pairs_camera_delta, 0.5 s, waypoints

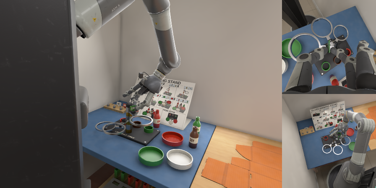R -22 57 893, -59 80 12, -43 -44 79, 7, tips 0 -16 176, 30 101 175, 0 14 178, -30 104 172. Base. Camera 499, 5 -96 -29

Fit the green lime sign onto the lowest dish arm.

position x=-10 y=+0 z=-6 rotation rx=+7.6 ry=+5.7 rz=-12.8 grip=+1 thumb thumb_x=+0 thumb_y=+0 thumb_z=+0 index index_x=+0 index_y=+22 index_z=-16 middle middle_x=+0 middle_y=+0 middle_z=+0 ring ring_x=+0 ring_y=+20 ring_z=-14 | base forward=+0 left=+0 turn_left=+0.0
